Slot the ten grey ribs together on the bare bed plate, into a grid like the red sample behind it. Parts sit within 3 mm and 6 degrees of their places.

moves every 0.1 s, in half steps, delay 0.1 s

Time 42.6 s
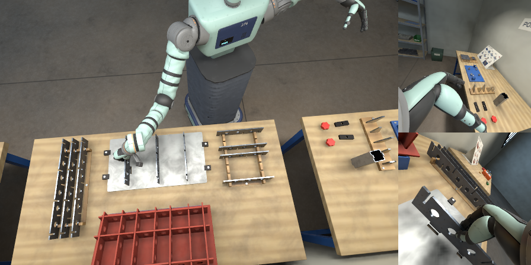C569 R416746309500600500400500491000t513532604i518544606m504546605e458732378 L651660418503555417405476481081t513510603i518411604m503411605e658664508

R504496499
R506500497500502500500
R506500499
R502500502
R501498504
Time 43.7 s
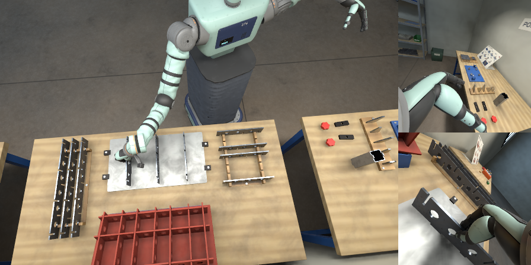C569 R416749309500600500400500492000t513532604i518544606m504545605e459733378 L651660418503555417405476481081t513510603i518411604m503411605e658664508

R504500503
R504502503t502510496i500492497m500498499
Rt501503499i500497499m500499500
R500498502t500499500i500501500m500501500
Rt500499500m500502500
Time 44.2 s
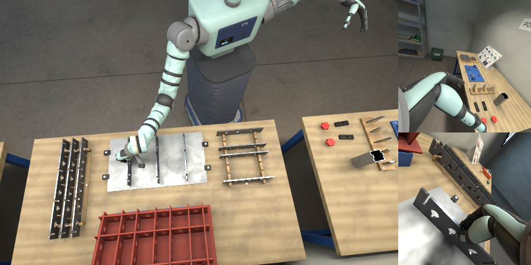C569 R417750309500600500400500492001t514531604i518545606m503545605e459733378 L651660418503555417405476481081t513510603i518411604m503411605e658664508

R500494502t500498500i499502500m500502500 Lt500498501i500502501m500503500
R500480502t500498500i499502500m500503500 Lt500492501i500508501m500508500
R498462502t500495500i500507499m500506500 Lt500489501i500511501m500512500
R498440502i500508499m500506500 Lt500487500i500512500m500512500
R500424502e506474471 Lt500488500i500511500m500512500
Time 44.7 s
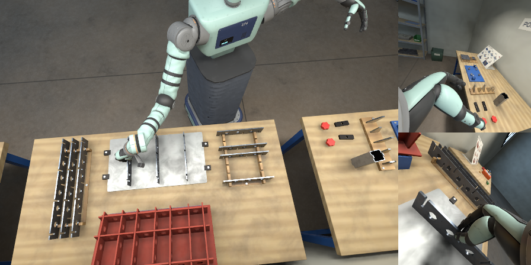C569 R417746309500600500400500492008t513528605i517548606m503549605e460732377 L651660418503555417405476481073t513503605i518419606m503418605e658664508

R500420502t499498500e506468467 Lt500488500i500511500m500512500
R500426502i500501500e510468466 Lt500486500i500512500m500512500
R500442502e509474473 Lt500487500i500511500m500512500
R500462500 Lt500489500i500512500m500512500
R500480500 Li500505500m500508500
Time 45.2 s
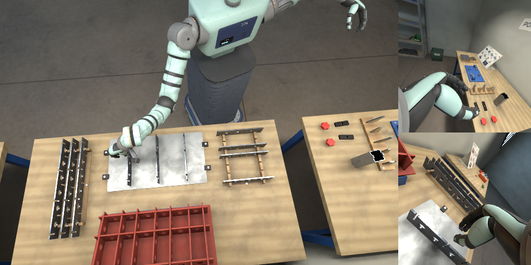C569 R417728309500600500400500492017t513525605i517555605m503554605e462725369 L651660418503555417405476481040t513487605i518434606m503434605e658664508

R498492502 Lt501491498i500507498m500503499
Lt500500499i500503500m500502500
Lt500499500i500502500m500501500
Lt501486496i500509497m500506498
Lt500501501i500501500m500502500
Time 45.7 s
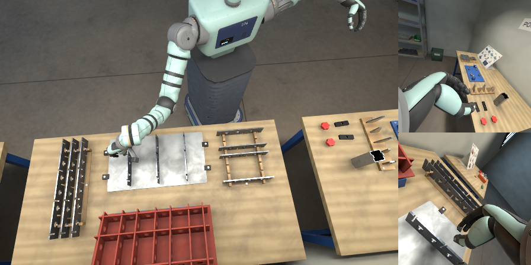C569 R417725309500600500400500492017t513524605i517554605m503554605e463724368 L651660418503555417405476481020t513477604i518445605m504444605e658664508

L501496504t500498500i500502500m500501500
Lt501488496i499509498m500505499
L499496504t500497500i500501500m500501500
Lt499504501i500496501m500499501
Lt499510503
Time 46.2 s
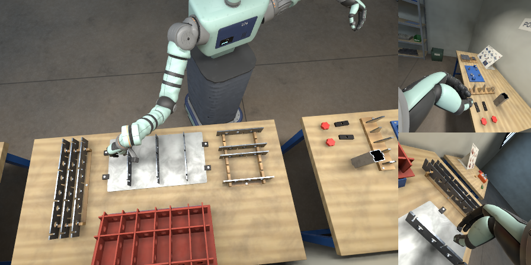C569 R417725309500600500400500492017t513524605i517554605m503554605e463724368 L651660418503555417405476481001t514465602i517454603m504449604e658664508

hold
Lm500499500
L500500500499502504500
L497504494497506510500
L497506490498510516500
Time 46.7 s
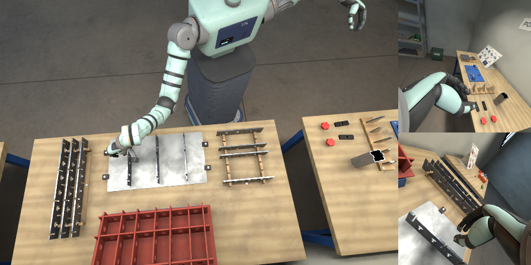C569 R417725309500600500400500492017t513524605i517554605m503554605e463724368 L651660418502555416405475482017t513475604i517446605m503446605e658665508

L496510484495514523500
L491512479490516532500
L487508474487520540500
L484504468482524549500
L479496464473526558500e505544495
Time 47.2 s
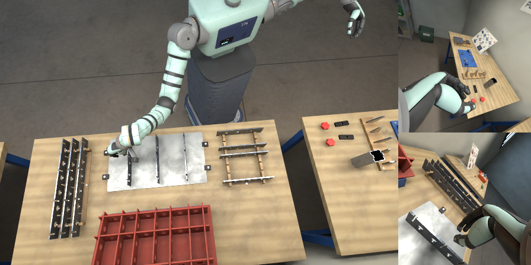C569 R417725309500600500400500492017t513524605i517554605m503554605e463724368 L648663412476546415413450497017t513475605i517446605m503446605e659670508

L479482462466526569500e507548493
L485464460460524580500e506550487
L495448458453520589500e507556477
L515434460450516599500e508564469
L543426460448510610500e507562461
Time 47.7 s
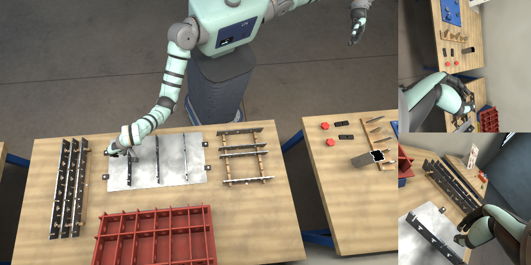C569 R417725309500600500400500492017t513524605i517554605m503554605e463724368 L643656401445496417459415531017t513475605i517446605m503446605e661683504

L578430460451504619500e505562459
L613450457456496627500e504560449
L641482452462490632500e501560443
L656526440473486637500e500554434
L656578424487482637500e497548430
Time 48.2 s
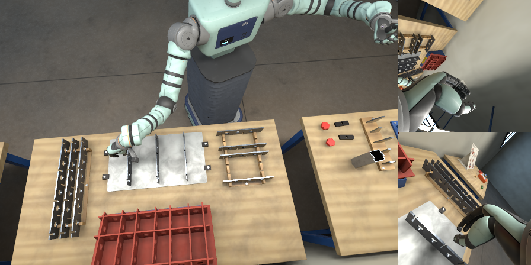C569 R417725309500600500400500492017t513524605i517554605m503554605e463724368 L670638388506419442554454570017t513475605i517446605m503446605e662698492

L636628410503480635500
L602668402517482629500
L559692398526482624500e489528417
L513692394533484615500e486520403
L470660389537488602500e482504387
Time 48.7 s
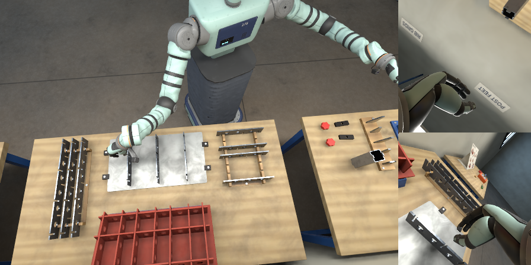C569 R417725309500600500400500492017t513524605i517554605m503554605e463724368 L705677362586487450551525582017t513475605i517446605m503446605e660709471

L435606389537490584500e476486376
L410562397537494566500e472470375
L396532411535498550500e469460385
L392514425533502540500e464456396
L398500443532504530500e462456410
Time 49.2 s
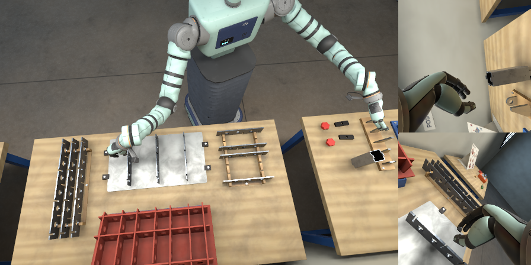C569 R417725309500600500400500492017t513524605i517554605m503554605e463724368 L687708334571562467524522594017t513475605i517446605m503446605e653706439

L410492459529504520500e462458426
L426488473524504515500e466462442
L441486483518502512500e472468457
L459488491513502506500e480478470
L477492497e488486481
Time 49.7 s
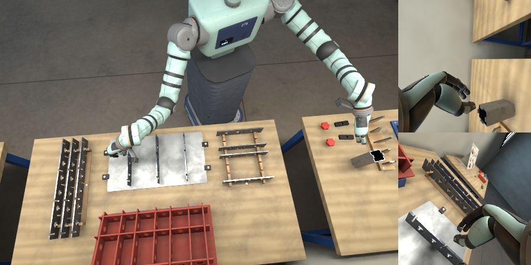C569 R417725309500600500400500492017t513524605i517554605m503554605e462724368 L664708323557581483524503597017t513475605i517446605m503446605e644695421

L494496501502500502500
hold
R502496504
hold
R502496502
R511496495498498500500
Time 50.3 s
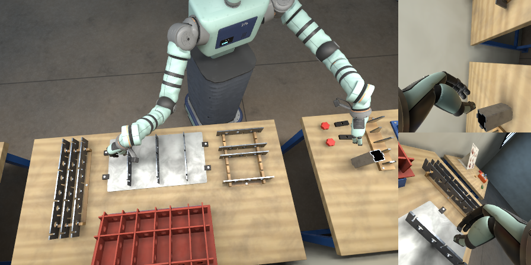C569 R417725309500600500400500492017t513524605i517554605m503554605e463724368 L661708322556582486525500597017t513475605i517446605m503446605e643693419

R537498475496492501500
R576498448490486499500e525498489
R622496426484478498500e536496485
R666494412479470497500e554494483
R714490408475462493500e568490481
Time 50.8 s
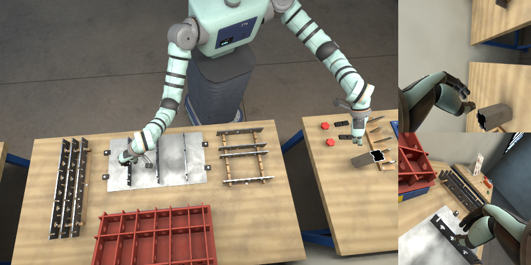C569 R433725297501600493402499481017t512524605i517554605m503554605e468723366 L661708322556582486525500597017t513475605i517446605m503446605e643694419

R758488420472456487500e579488484
R795482444472452483500e587484485
R820478477473448481500e591478488
R831478518475446477500e592476496
R826480561479446477500e591472502
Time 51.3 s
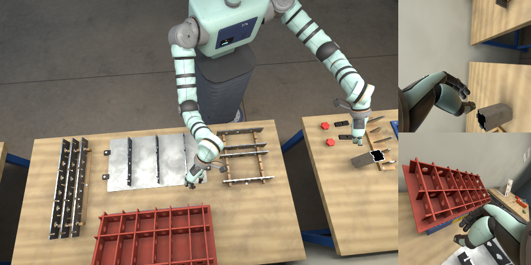C569 R507722278517595474418499443017t512524605i517554605m503554605e491720362 L661708322556582486525500597017t513475605i517446605m503446605e643694419

R807486600483446478500e588470507
R775492628487448479500e580472512
R734500643492454481500e572472515
R688510643496460484500e563472518 L496496502
R644516633498464488500e551476518
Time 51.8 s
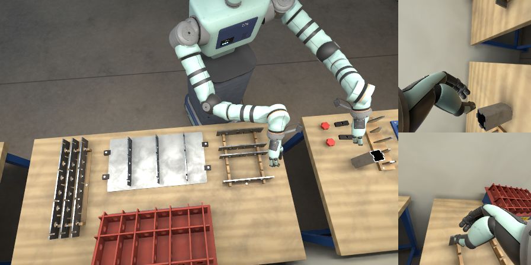C569 R582720301543586474449499414017t512524605i517554605m503554605e515712364 L661708322555582486525500597017t513475605i517446605m503446605e643694419

R605516614499472492500e540480515
R572514588499480494500e530484510
R542508557499486496500e517488506
R518502528502492498500
hold
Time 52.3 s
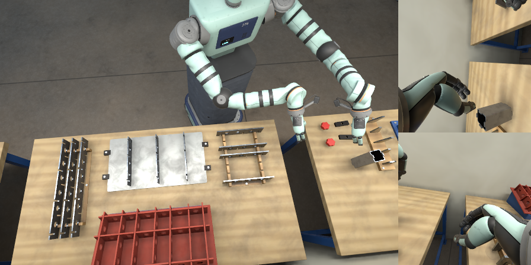C569 R616725332555582484474499404017t512524605i517554605m503554605e526707369 L661708322555582486525500597017t513475605i517446605m503446605e643694419

R496498502
hold
hold
hold
hold
R494496501
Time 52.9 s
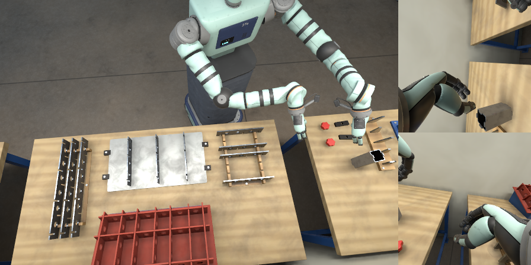C569 R617725333555582486475500403017t512524605i517554605m503554605e526707369 L661708322555582486525500597017t513475605i517446605m503446605e643694419

hold
hold
hold
R496496502 B501499498
B502497493
B504493485
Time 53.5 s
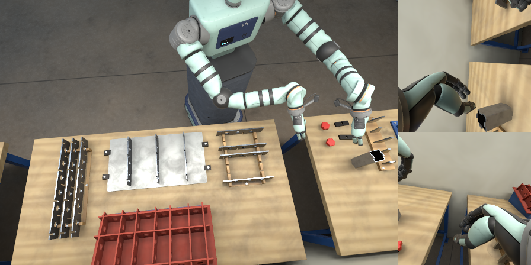C569 R616725333555582485475500403017t512524605i517554605m503554605e525707368 L661708322555582486525500597017t513475605i517446605m503446605e643694419

B507488476
B509484468
B511481461
B513477454
B515474448
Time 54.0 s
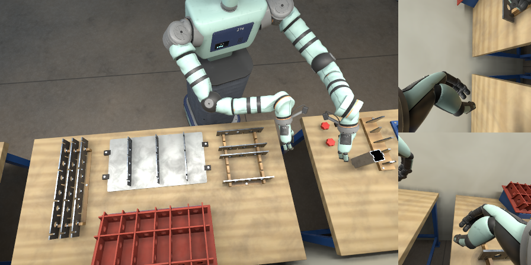C569 R601725321554582481466500406017t512524605i517554605m503554605e510708363 L644708305554582481533500594017t513475605i517446605m503446605e632694401

B516471442
B517468436
B518466431
B519464428
B520462425
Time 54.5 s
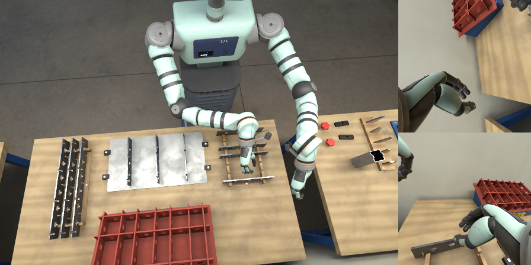C569 R550725292547582468444500417017t512524605i517554605m503554605e475708356 L588708267547582468556500583017t513475605i517446605m503446605e603694365

B521460422
B521460420
B521460419
B521459419
B521460421
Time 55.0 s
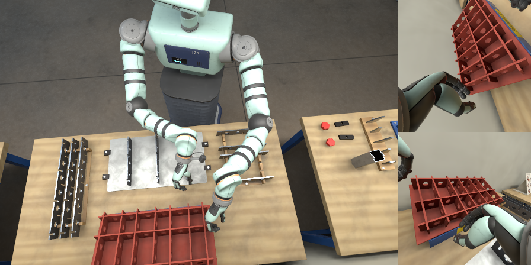C569 R481725276536582455422500438017t512524605i517554605m503554605e429708359 L510708240536582456578500563017t513475605i517446605m503446605e554694329

B520461423
B520462425
B519464428
B518466432
B517469437
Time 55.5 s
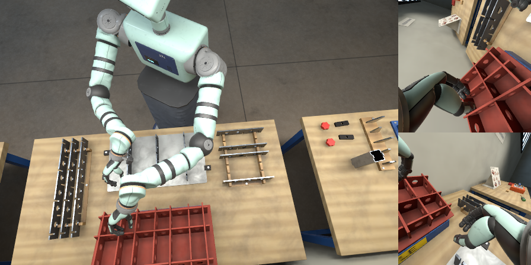C569 R412725281521582447407500463017t512524605i517554605m503554605e387708376 L429708238521582447593500537017t513475605i517446605m503446605e498694311

B516472443
B514475450
B512478456
B510482463
B508485470
